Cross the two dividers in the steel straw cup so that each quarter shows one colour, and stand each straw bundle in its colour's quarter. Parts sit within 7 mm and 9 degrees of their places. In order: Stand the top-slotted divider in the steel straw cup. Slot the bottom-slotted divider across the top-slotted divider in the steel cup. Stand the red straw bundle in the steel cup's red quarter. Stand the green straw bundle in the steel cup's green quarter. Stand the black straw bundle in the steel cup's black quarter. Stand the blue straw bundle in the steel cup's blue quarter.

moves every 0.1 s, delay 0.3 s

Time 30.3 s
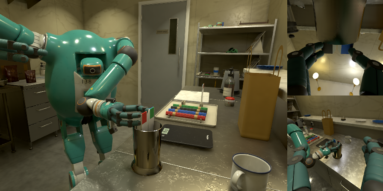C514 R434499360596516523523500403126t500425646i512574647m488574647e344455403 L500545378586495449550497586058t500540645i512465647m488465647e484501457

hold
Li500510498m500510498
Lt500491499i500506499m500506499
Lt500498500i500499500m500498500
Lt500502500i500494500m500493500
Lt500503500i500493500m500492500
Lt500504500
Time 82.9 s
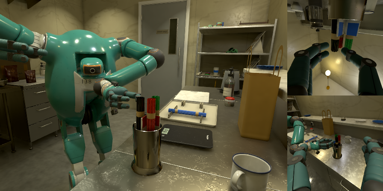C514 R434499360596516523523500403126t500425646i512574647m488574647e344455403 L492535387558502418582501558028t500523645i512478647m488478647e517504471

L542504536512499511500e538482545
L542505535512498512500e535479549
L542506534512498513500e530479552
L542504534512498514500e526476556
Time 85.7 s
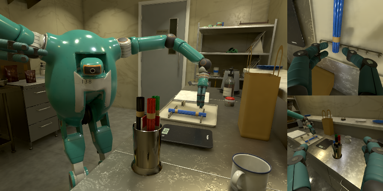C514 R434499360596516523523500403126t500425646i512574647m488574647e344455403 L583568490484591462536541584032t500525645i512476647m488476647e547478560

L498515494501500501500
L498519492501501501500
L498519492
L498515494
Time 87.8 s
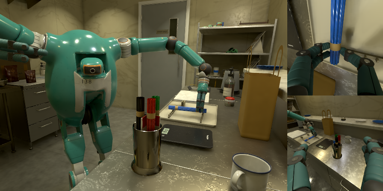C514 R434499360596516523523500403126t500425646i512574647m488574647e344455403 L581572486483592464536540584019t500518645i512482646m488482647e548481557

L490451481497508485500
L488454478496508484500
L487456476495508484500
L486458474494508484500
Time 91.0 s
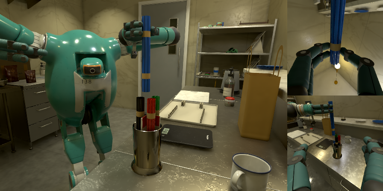C514 R434499360596516523523500403126t500425646i512574647m488574647e344455403 L503483383530500405595500530019t500518645i512482646m488482646e538476492

L500506501501501501500
L500514502502501501500
L500523502
L500530501501500500500
L500533500e500518498
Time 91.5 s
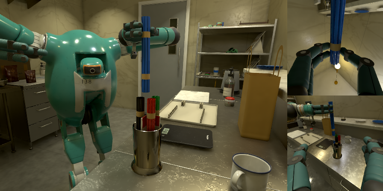C514 R434499360596516523523500403126t500425646i512574647m488574647e344455403 L503484383530501405595500530019t500518645i512482646m488482646e538477492

L500533500e500519498
L500535502498500500500e500524499
L500539504497500500500e500529500
L501540504497500500500
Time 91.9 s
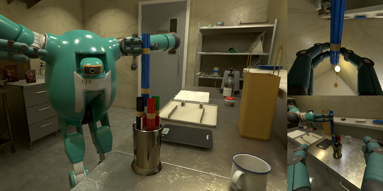C514 R434499360596516523523500403126t500425646i512574647m488574647e344455403 L503496384530503404596500530019t500518645i512482646m488482646e538484492

L501543503498500500500
L501545501498500500500
L500543500499500500500e494527499
L500538499501500500500e494520498
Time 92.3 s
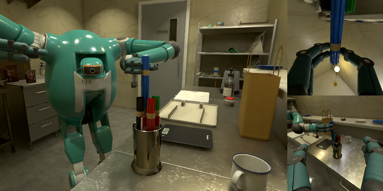C514 R434499360596516523523500403126t500425646i512574647m488574647e344455403 L503512385529500404596501529019t500518645i512482646m488482646e538495492

L500531498502500500500e494516498
L500524497502500500500e495511498
L500514496502500500500
L500507498
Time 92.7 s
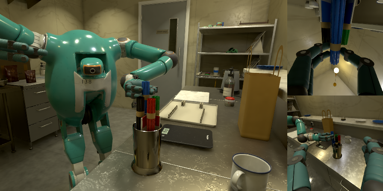C514 R434499360596516523523500403126t500425646i512574647m488574647e344455403 L503530385529498404596502529019t500518645i512482646m488482646e536507492

L500503500
hold
hold
Lt500493498i500505499m500505499
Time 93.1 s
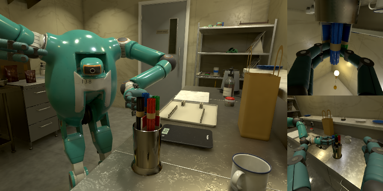C514 R434499360596516523523500403126t500425646i512574647m488574647e344455403 L503537384529501404596501529019t500518645i512482646m488482646e534511491

Lt500498499i500502499m500502499
Lt500501500i500499500m500499500
Lt500502500i500498500m500498500
Lt500502500i500497500m500497500
Lt500502500
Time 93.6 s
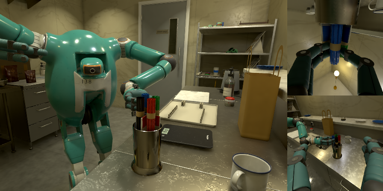C514 R434499360596516523523500403126t500425646i512574647m488574647e344455403 L503538384529501404596501529020t500519645i512482646m488482647e534511491

Li500499500
Li500499500
Lt500501500
L499499503
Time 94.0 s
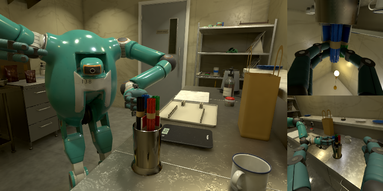C514 R434499360596516523523500403126t500425646i512574647m488574647e344455403 L503537384529501404596501529025t500521645i512479646m488479647e534511491

L497498508
L495496515
L492494522500501500500t500504500i500497500m500497500
L485493528500504500500e510495514
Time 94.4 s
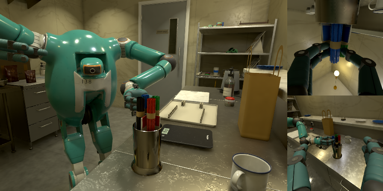C514 R434499360596516523523500403126t500425646i512574647m488574647e344455403 L503537385529501404596501529027t500522645i512478646m488478647e534511491

L478493533500508500500t500504500i500496500m500496500e511494516
L474493532500511500500t500505500i500495500m500494500e511494517
L474495529500512500500e510495516
L480495521500509500500t500506500i500494500m500494500e507496511
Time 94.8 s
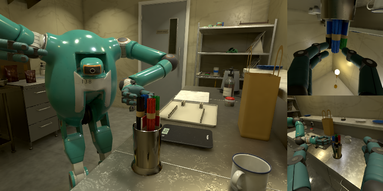C514 R434499360596516523523500403126t500425646i512574647m488574647e344455403 L499535394527501404596501527031t500525645i512476646m488477647e538510496

L487497514500506500500e504498507
L494499506
L498500502
hold
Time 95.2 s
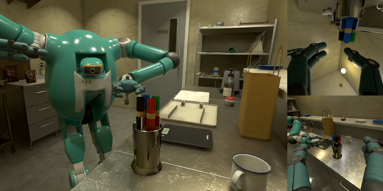C514 R434499360596516523523500403126t500425646i512574647m488574647e344455403 L488532406512502401599501512042t500530645i512471647m488471647e542508502

hold
hold
hold
hold
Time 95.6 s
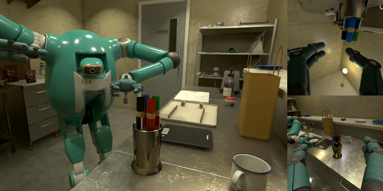C514 R434499360596516523523500403126t500425646i512574647m488574647e344455403 L486532408509502400600501509047t500533645i512468647m488468647e542508503

hold
hold
hold
hold
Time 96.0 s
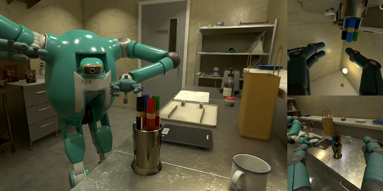C514 R434499360596516523523500403126t500425646i512574647m488574647e344455403 L486532408509502400600501509047t500533645i512468647m488468647e542508503

hold
hold
hold
hold
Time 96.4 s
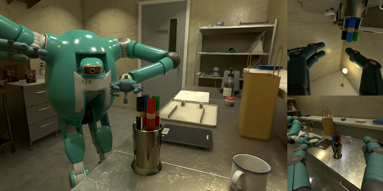C514 R434499360596516523523500403126t500425646i512574647m488574647e344455403 L487532408509502400600501509047t500533645i512468647m488468647e542508503

done
